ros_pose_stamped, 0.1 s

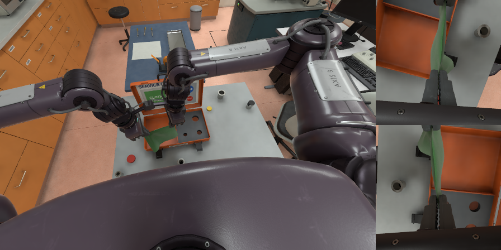R 392 14 1007, -4 20 -98, 98 19 0, 3. L 370 126 1007, 4 -21 -98, -98 -19 0, 2. Base. Head -10 62. Camera 120 -11 1500, 46 -8 -88, -17 -98 0
right_pose: {position: {x: 0.3921, y: 0.0145, z: 1.0067}, orientation: {x: -0.632, y: -0.768, z: -0.066, w: 0.082}}
right_gripper: {position: 0.0027}
left_pose: {position: {x: 0.3700, y: 0.1264, z: 1.0066}, orientation: {x: 0.768, y: -0.631, z: 0.080, w: 0.069}}
left_gripper: {position: 0.0018}
base: {forward: 0.0000, left: 0.0000, turn_left: 0.000}
head: {pan: -0.175, tilt: 1.081}

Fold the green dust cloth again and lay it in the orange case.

right_pose: {position: {x: 0.3831, y: 0.0303, z: 1.0054}, orientation: {x: -0.670, y: -0.735, z: -0.071, w: 0.079}}
right_gripper: {position: 0.0021}
left_pose: {position: {x: 0.3721, y: 0.1445, z: 1.0048}, orientation: {x: 0.735, y: -0.670, z: 0.075, w: 0.071}}
left_gripper: {position: 0.0000}
base: {forward: 0.0000, left: 0.0001, turn_left: 0.000}
